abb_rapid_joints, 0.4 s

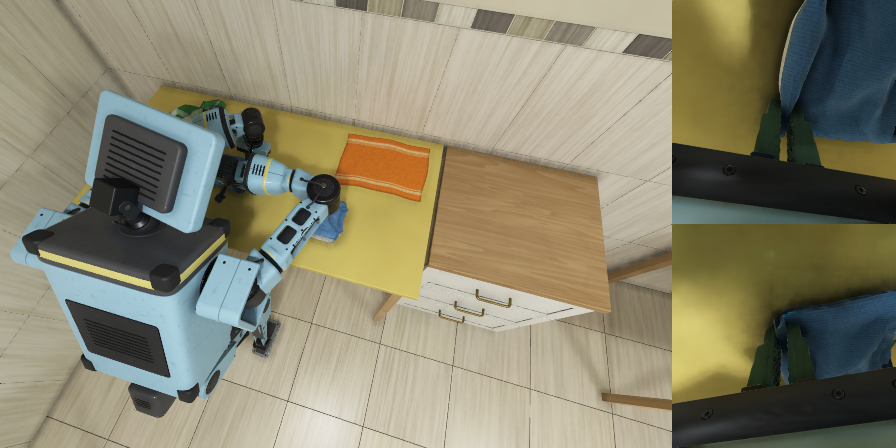R joints 125 26 -90 120 -106 82 -84, 457 -29 840, 27 17 -95, -1 98 17, 9. L joints 128 -9 -96 49 99 -101 -123, 564 -33 840, -15 18 -97, 2 98 18, 8. Torso joints 297. Base. Camera -31 -528 1787, 41 12 -90, 26 -96 -1
T_ROB_R: MoveAbsJ [124.6,26.4,-89.6,120.3,-105.5,81.5,-84.4], vmax, fine, tool0;
T_ROB_R: g_MoveTo 8.7;
T_ROB_L: MoveAbsJ [127.8,-8.6,-95.6,49.2,98.6,-101.1,-122.8], vmax, fine, tool0;
T_ROB_L: g_MoveTo 8.0;
Set_torso [297.1];
Set_base [0.0,0.0,0.0];

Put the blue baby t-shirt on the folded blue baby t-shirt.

T_ROB_R: MoveAbsJ [126.9,25.0,-89.1,119.4,-102.8,83.4,-84.4], vmax, fine, tool0;
T_ROB_R: g_MoveTo 7.1;
T_ROB_L: MoveAbsJ [130.3,-6.8,-96.9,51.8,102.1,-99.6,-122.4], vmax, fine, tool0;
T_ROB_L: g_MoveTo 4.4;
Set_torso [294.7];
Set_base [0.0,0.1,0.0];
